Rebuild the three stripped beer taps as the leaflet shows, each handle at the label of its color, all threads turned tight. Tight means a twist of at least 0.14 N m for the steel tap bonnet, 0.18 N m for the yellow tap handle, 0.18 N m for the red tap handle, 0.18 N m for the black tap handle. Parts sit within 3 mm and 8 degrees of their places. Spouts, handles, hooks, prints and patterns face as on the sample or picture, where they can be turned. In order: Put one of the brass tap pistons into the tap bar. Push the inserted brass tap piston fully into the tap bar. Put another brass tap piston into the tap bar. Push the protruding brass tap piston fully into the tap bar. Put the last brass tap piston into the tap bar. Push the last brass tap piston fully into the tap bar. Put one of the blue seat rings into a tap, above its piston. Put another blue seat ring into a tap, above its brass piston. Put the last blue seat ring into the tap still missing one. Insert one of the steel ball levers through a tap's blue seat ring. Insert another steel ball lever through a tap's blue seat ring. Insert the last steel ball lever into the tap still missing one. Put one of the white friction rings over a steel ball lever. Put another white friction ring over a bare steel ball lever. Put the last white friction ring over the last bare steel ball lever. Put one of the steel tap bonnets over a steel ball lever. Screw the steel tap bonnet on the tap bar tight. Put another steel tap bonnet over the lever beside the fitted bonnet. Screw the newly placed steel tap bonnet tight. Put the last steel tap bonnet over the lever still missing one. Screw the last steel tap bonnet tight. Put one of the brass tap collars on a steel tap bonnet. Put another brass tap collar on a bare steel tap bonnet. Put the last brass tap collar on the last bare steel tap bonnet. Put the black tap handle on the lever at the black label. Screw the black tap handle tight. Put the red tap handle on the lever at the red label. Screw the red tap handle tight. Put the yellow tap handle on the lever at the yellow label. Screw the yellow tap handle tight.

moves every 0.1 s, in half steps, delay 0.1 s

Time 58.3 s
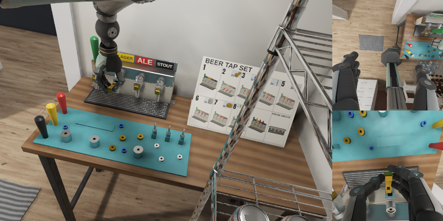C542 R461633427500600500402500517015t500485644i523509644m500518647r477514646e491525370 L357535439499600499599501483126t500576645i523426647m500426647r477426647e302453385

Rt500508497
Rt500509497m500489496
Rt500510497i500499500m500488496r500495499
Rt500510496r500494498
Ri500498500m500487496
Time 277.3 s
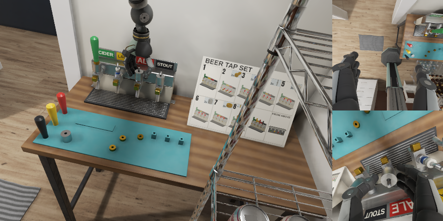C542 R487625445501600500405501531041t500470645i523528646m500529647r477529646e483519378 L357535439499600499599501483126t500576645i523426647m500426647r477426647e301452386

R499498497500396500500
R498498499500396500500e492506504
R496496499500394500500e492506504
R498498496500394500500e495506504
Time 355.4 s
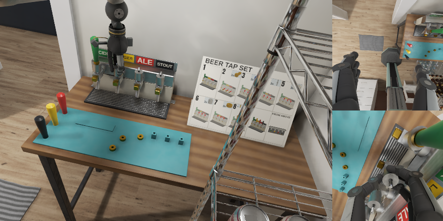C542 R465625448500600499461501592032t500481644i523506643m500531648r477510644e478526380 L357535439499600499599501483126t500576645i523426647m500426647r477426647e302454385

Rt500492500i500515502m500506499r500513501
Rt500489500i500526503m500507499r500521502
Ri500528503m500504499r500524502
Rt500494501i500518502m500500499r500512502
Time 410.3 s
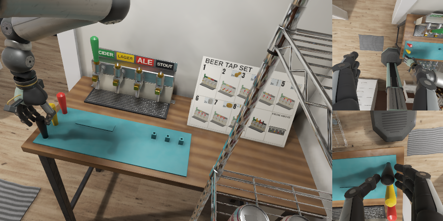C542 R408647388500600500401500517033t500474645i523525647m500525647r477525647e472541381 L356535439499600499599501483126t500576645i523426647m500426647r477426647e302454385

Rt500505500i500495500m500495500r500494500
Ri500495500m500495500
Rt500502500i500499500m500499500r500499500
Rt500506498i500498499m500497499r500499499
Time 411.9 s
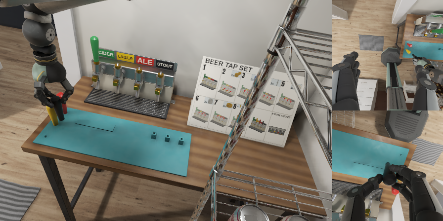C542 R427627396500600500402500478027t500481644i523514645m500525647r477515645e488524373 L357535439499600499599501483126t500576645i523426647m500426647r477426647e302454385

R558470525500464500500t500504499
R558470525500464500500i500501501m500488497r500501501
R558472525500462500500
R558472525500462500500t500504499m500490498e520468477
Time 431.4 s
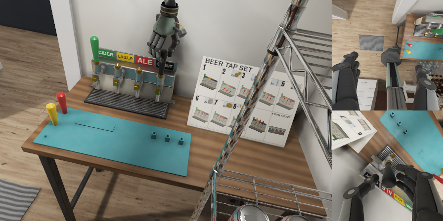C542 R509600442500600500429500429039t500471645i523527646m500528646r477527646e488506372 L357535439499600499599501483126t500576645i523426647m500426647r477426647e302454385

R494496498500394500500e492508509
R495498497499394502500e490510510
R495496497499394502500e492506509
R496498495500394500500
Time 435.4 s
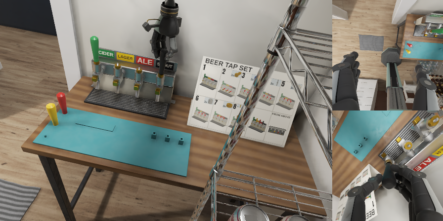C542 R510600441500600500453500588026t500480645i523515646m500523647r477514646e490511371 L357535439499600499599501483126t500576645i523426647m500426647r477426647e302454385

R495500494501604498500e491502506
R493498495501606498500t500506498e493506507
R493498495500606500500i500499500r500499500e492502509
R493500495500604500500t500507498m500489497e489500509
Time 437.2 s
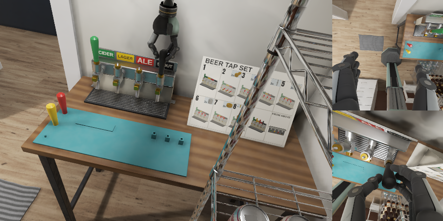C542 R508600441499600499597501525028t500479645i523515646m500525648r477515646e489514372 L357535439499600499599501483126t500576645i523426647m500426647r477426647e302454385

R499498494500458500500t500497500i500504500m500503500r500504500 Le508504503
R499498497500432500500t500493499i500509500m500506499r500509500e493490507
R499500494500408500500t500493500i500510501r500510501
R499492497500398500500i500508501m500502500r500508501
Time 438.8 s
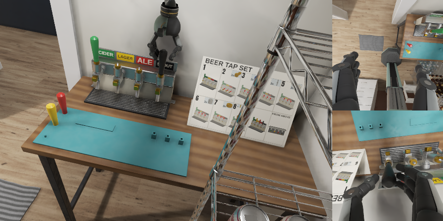C542 R510600442500600500401500511039t500471645i523527647m500528647r477527647e489506372 L357535439499600499599501483126t500576645i523426647m500426647r477426647e302454385

R495498497500394500500e488506511
R496496499500396500500
R497498498500396500500e492510509
R495496497500396500500
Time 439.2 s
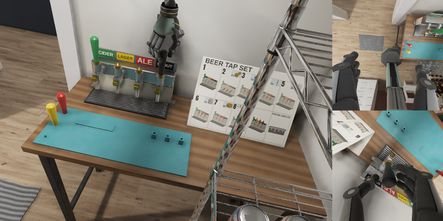C542 R509600442500600500423500437039t500471645i523527647m500528647r477527647e488506372 L357535439499600499599501483126t500576645i523426647m500426647r477426647e302454385

R496498495500394500500e493506507
R495496497500394500500
R495498497499394502500e492506509
R495496497499394502500e490512510
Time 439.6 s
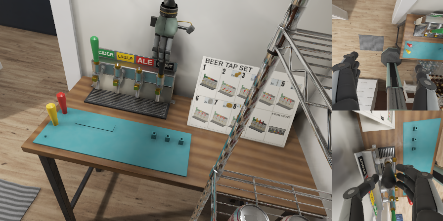C542 R509600442500600500491500400039t500471645i523527647m500528647r477527647e489506372 L357535439499600499599501483126t500576645i523426647m500426647r477426647e302454385

R496498495500394500500
R498498496500396500500e493504507
R496498495500394500500e492510509
R496498495499396502500
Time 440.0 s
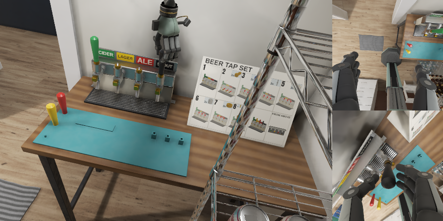C542 R509600442500600500572500430039t500471645i523527647m500528647r477527647e488506372 L357535439499600499599501483126t500576645i523426647m500426647r477426647e302454385

R496498495499402502500
R495496497502438501500
R496496495500478500500
R498498496500496500500
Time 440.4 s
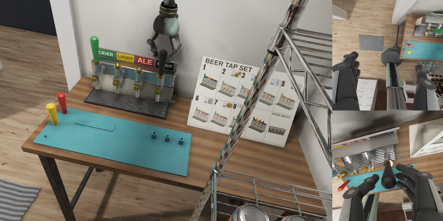C542 R509600442499600500596500471039t500471645i523527647m500528647r477527647e488504372 L357535439499600499599501483126t500576645i523426647m500426647r477426647e302454385

hold
Rt500502500i500498500m500497500r500498500
Rt500505500i500495500m500494500r500495500
R498496496501502498500t500505500
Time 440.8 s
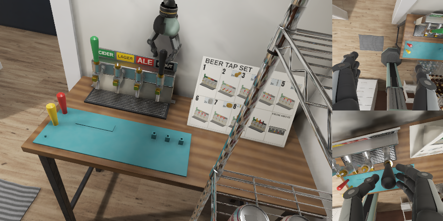C542 R509600442499600500596501471037t500472645i523526647m500527647r477526647e488504372 L357535439499600499599501483126t500576645i523426647m500426647r477426647e302454385

R495496497t500505500i500495500m500494500r500495500
R495496497500504500500t500505500i500495500m500494500r500495500
R495498497500508500500t500505500i500495500r500495500
R497498498500516500500t500506498i500498499m500496498r500498499
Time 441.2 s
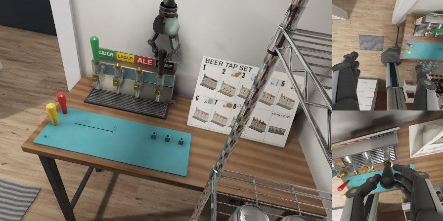C542 R508600442500600500595500469027t500476645i523520647m500522648r477520647e488504372 L357535439499600499599501483126t500576645i523426647m500426647r477426647e302454385

R497498498500532500500t500511495i500496498m500493497r500496498
R496498499500550500500t500516494i500495498m500489496r500495498
R497498501500572500500
R497496501501594498500i500495499m500485496r500495499
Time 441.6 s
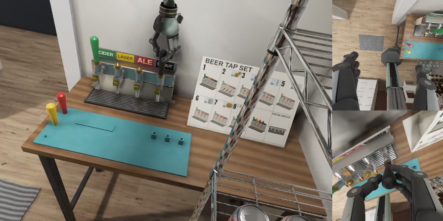C542 R508600442499600500581500442025t500481644i523516645m500524647r477515645e488506372 L357535439499600499599501483126t500576645i523426647m500426647r477426647e302454385

R498496499501602498500m500483495
R499496497500604500500i500497499m500482495r500497499
R498496499500606500500
R498496499501604498500t500511496i500499500r500499500
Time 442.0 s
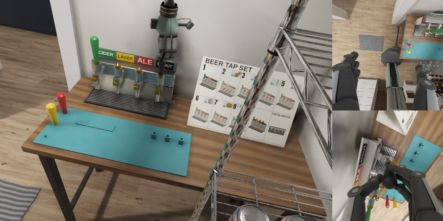C542 R509600443499600500519500402025t500482644i523512644m500524647r477512644e488510373 L357535439499600499599501483126t500576645i523426647m500426647r477426647e302454385

R499496497501604498500t500510497i500500501r500500501e495506507
R501496496501604498500t500509497
R499496494501604498500i500501500m500486496r500501500e494504505
R499498494501604498500t500507497i500502500m500487497r500502500
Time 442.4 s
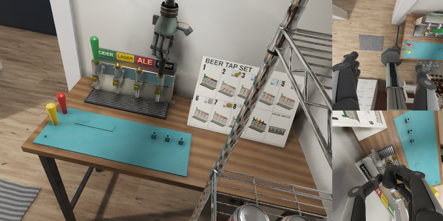C542 R510600443500600500443500418025t500481644i523512645m500524647r477512645e488512373 L357535439499600499599501483126t500576645i523426647m500426647r477426647e302454385

R499498494501604498500t500506498m500488497e494502505
R499498494501604498500t500505499i500502501r500502501e494496505
R497496493501604498500m500486497
R497498493501604498500t500506498m500485496e498504503
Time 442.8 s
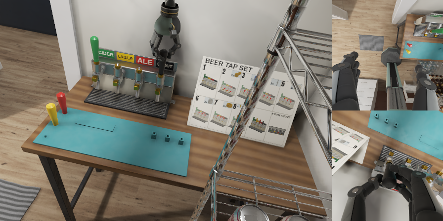C542 R510600442501600500400501491026t500480645i523514645m500524647r477514645e489512372 L357535439499600499599501483126t500576645i523426647m500426647r477426647e302454385

R498498492500602500500t500508497m500487497e494498505
R498498492500604500500t500507498m500489497
R497498493501606498500t500506498e498504503
R496498492501606498500t500505498i500501500m500489497r500501500e496498502
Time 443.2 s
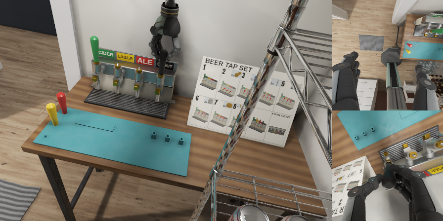C542 R510600441500600500417500555025t500480645i523514645m500523648r477514645e489512372 L357535439499600499599501483126t500576645i523426647m500426647r477426647e302454385

R495498494501604498500e491500506
R495498494500604500500m500490497e495504507
R493498493500604500500m500488497e494504505
R493498495501604498500t500507498i500499500m500487497r500499500e491504506
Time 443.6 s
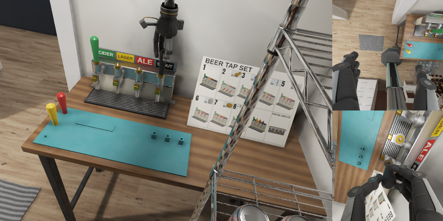C542 R509600441500600500480500598026t500480645i523515645m500523648r477515645e490511371 L357536439499600499599501483126t500576645i523426647m500426647r477426647e302454385

R493498495501606498500t500508498e487500508
R493498495500604500500e492500509
R494498498500604500500e489508512
R494498498500604500500t500507498m500489497
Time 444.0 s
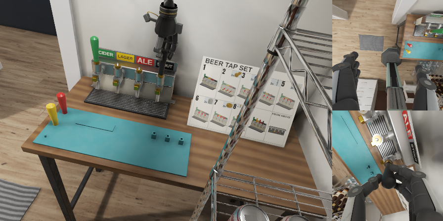C542 R509600441500600500563500577025t500480645i523514645m500523648r477514645e490511371 L357535439499600499599501483126t500576645i523426647m500426647r477426647e302454385

R494498498501604498500t500505498i500501500m500490497r500501500
R494498498501598498500t500504498
R495498497500562500500t500503499i500502501r500502501
Rt500504499
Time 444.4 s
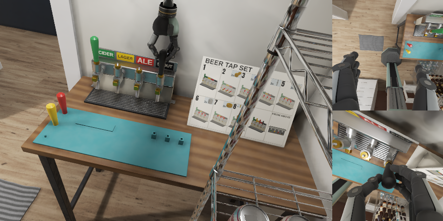C542 R508600441499600500597501523026t500479645i523515645m500523648r477515645e490514371 L357535439499600499599501483126t500576645i523426647m500426647r477426647e302454385

R495498497t500507498i500499500m500488497r500499500
hold
Rt500505499i500499500m500491498r500499500
Rt500502499i500501500m500497499r500501500
R498498496500498500500t500499500m500501500
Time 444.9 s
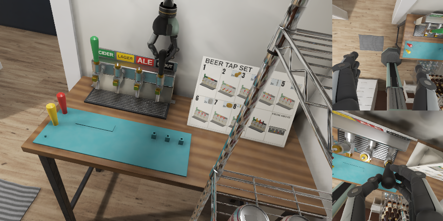C542 R508600441499600500597501522026t500479645i523515646m500523648r477515646e490514372 L357535439499600499599501483126t500576645i523426647m500426647r477426647e302454385

R498498496500494500500i500502500r500502500
R498498496500490500500t500498500i500502500r500502500
R498498496500476500500i500502500m500501500r500502500
R499498497500458500500t500496500i500504500m500503500r500504500
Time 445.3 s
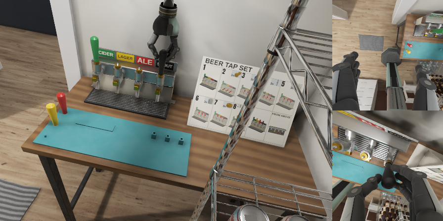C542 R508600441499600500596501528029t500478645i523517646m500524648r477517646e489514372 L357535439499600499599501483126t500576645i523426647m500426647r477426647e302454385

R499496497500430500500t500494500i500509501m500505500r500509501e492486509
R499496494500406500500t500494500i500509501m500504499r500509501
R499496494500398500500m500501499
R499498494500396500500i500504500r500504500
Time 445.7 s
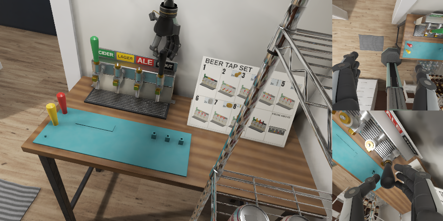C542 R509600441500600500558500582039t500472645i523525647m500528647r477525647e489511372 L357535439499600499599501483126t500576645i523426647m500426647r477426647e302454385

R498498496500394500500
R499498497499394502500
R499496497499396502500
R498496496500396500500
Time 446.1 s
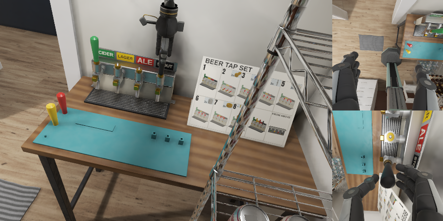C542 R509600441500600499492501600039t500471645i523527647m500528647r477527647e489509372 L357535439499600499599501483126t500576645i523426647m500426647r477426647e302454385

R497498498500396500500
R498498496500396500500e493504507
R498496499500394500500
R499498497499394502500e492508509
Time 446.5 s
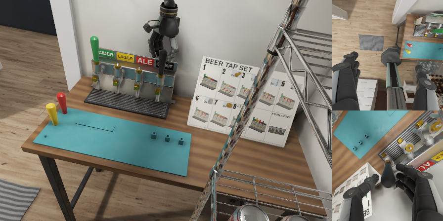C542 R510600442501600500423501564039t500471645i523527647m500528647r477527647e489506372 L357535439499600499599501483126t500576645i523426647m500426647r477426647e302454385

R496498499499396502500e490510510
R497498498500396500500e492510509
R497498498500396500500
R498498496500396500500e493506507
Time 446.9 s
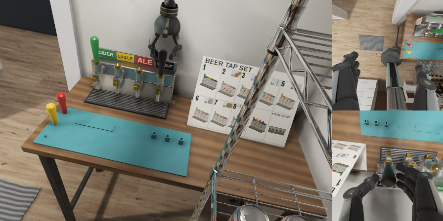C542 R510600442500600500402500481039t500471645i523527647m500528647r477527647e488506372 L357535439499600499599501483126t500576645i523426647m500426647r477426647e302454385

R496496499500394500500e492508509
R495498497499394502500e492508509
R495498497499396502500e492508509
R497496498500396500500
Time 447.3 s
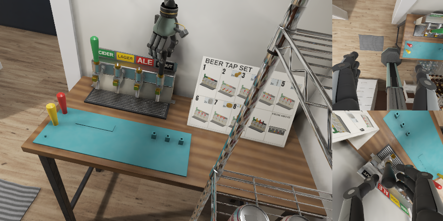C542 R509600442500600500445500417039t500471645i523527647m500528647r477527647e488507372 L357535439499600499599501483126t500576645i523426647m500426647r477426647e302454385

R495498497500394500500e493504507
R495498497500396500500
R496498495500396500500e493506507
R495496497499394502500e492506509
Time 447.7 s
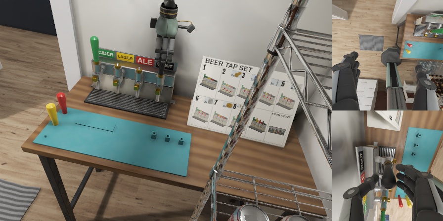C542 R509600442500600500521500402039t500471645i523527647m500528647r477527647e488506372 L357535439499600499599501483126t500576645i523426647m500426647r477426647e302454385

R496498495499396502500e492508509
R495496497502396501500e493508507
R496498495500396500500
R497498493500402500500
